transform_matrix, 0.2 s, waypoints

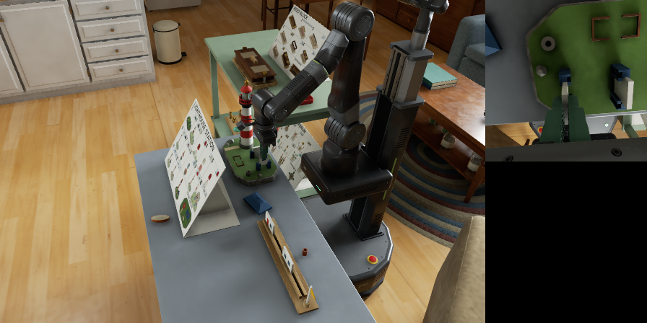R 393 0 839, 0 0 -100, -1 -100 0, 5. Base. Camera 814 1058 1739, -24 -74 -63, -95 31 -1
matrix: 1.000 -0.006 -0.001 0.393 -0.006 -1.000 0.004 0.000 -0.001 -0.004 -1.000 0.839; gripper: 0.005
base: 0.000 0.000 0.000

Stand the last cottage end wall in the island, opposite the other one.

matrix: 1.000 -0.016 -0.001 0.393 -0.016 -1.000 0.001 0.000 -0.001 -0.001 -1.000 0.829; gripper: 0.000
